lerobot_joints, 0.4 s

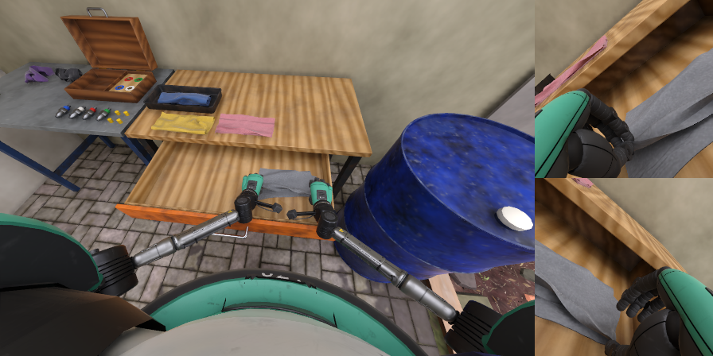R joints 10 31 -53 92 -45 -44 88, 473 -123 731, 45 -1 -89, 89 1 45, 36, tips 15 21 124, 21 72 125, 4 73 125, -13 73 122, -28 75 110. L joints 13 26 -54 88 -38 -45 82, 480 93 723, 38 -1 -92, -92 1 -38, 0, tips 15 -45 121, 19 -57 125, 4 -54 124, -12 -51 122, -27 -53 109. Torso joints 321. Base. Head 7 53. Camera 96 9 1365, 56 7 -83, 12 -99 -1
{"right_j1.pos": 10.1, "right_j2.pos": 30.9, "right_j3.pos": -52.5, "right_j4.pos": 91.5, "right_j5.pos": -45.0, "right_j6.pos": -44.0, "right_j7.pos": 88.3, "right_grip.pos": 38, "right_thumb_x.pos": 14.9, "right_thumb_y.pos": 21.0, "right_thumb_z.pos": 123.8, "right_index_x.pos": 20.9, "right_index_y.pos": 72.3, "right_index_z.pos": 125.3, "right_middle_x.pos": 3.9, "right_middle_y.pos": 72.6, "right_middle_z.pos": 125.2, "right_ring_x.pos": -12.9, "right_ring_y.pos": 73.0, "right_ring_z.pos": 121.8, "right_little_x.pos": -27.7, "right_little_y.pos": 75.2, "right_little_z.pos": 109.6, "left_j1.pos": 13.4, "left_j2.pos": 26.2, "left_j3.pos": -53.7, "left_j4.pos": 88.1, "left_j5.pos": -38.0, "left_j6.pos": -44.8, "left_j7.pos": 82.3, "left_grip.pos": 0, "left_thumb_x.pos": 15.2, "left_thumb_y.pos": -44.9, "left_thumb_z.pos": 121.3, "left_index_x.pos": 19.1, "left_index_y.pos": -57.4, "left_index_z.pos": 125.1, "left_middle_x.pos": 4.1, "left_middle_y.pos": -54.1, "left_middle_z.pos": 124.0, "left_ring_x.pos": -12.4, "left_ring_y.pos": -51.0, "left_ring_z.pos": 121.7, "left_little_x.pos": -27.0, "left_little_y.pos": -53.5, "left_little_z.pos": 109.2, "t1.pos": 320.9, "forward.pos": 0.0, "left.pos": 0.0, "turn_left.pos": 0.0, "pan.pos": 6.9, "tilt.pos": 52.8}

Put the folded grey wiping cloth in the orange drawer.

{"right_j1.pos": 10.1, "right_j2.pos": 30.9, "right_j3.pos": -52.5, "right_j4.pos": 91.5, "right_j5.pos": -45.0, "right_j6.pos": -44.0, "right_j7.pos": 88.3, "right_grip.pos": 38, "right_thumb_x.pos": 14.8, "right_thumb_y.pos": 21.2, "right_thumb_z.pos": 123.8, "right_index_x.pos": 20.8, "right_index_y.pos": 71.9, "right_index_z.pos": 125.2, "right_middle_x.pos": 3.9, "right_middle_y.pos": 72.6, "right_middle_z.pos": 125.1, "right_ring_x.pos": -12.8, "right_ring_y.pos": 73.0, "right_ring_z.pos": 121.8, "right_little_x.pos": -27.7, "right_little_y.pos": 75.4, "right_little_z.pos": 109.6, "left_j1.pos": 10.1, "left_j2.pos": 26.0, "left_j3.pos": -53.5, "left_j4.pos": 86.9, "left_j5.pos": -46.9, "left_j6.pos": -43.4, "left_j7.pos": 88.9, "left_grip.pos": 0, "left_thumb_x.pos": 18.5, "left_thumb_y.pos": -67.6, "left_thumb_z.pos": 109.4, "left_index_x.pos": 19.6, "left_index_y.pos": -38.4, "left_index_z.pos": 117.0, "left_middle_x.pos": 4.1, "left_middle_y.pos": -48.3, "left_middle_z.pos": 120.8, "left_ring_x.pos": -12.4, "left_ring_y.pos": -51.3, "left_ring_z.pos": 121.7, "left_little_x.pos": -27.1, "left_little_y.pos": -53.9, "left_little_z.pos": 109.2, "t1.pos": 320.9, "forward.pos": 0.0, "left.pos": 0.0, "turn_left.pos": 0.0, "pan.pos": 6.9, "tilt.pos": 52.8}
